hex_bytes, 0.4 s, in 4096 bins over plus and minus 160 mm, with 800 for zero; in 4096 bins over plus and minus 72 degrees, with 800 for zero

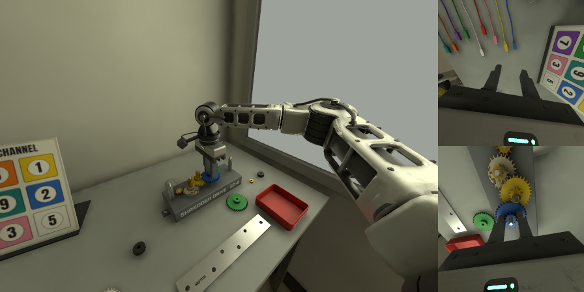R -31 323 415, 0 100 0, -61 0 79, 26. L -479 232 56, -1 100 -1, -24 0 97, 40. Base. Camera 414, 0 47 88, 100 0 0

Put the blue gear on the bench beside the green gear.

7FF80271A800800800FFA800800800800800800A21800800800
